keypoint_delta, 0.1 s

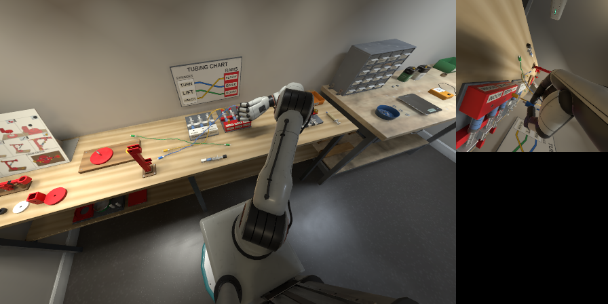R 57 609 750, -78 37 51, -53 5 -85, 0, tips 25 52 154, 26 79 156, 9 64 89, -14 61 79, -31 59 72. Base. Camera 1589, 0 81 59, 100 0 0

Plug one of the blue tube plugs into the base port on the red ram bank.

R497534504502486510500485511t504513494i502487493m500500500r500500500l501500500 B500500500
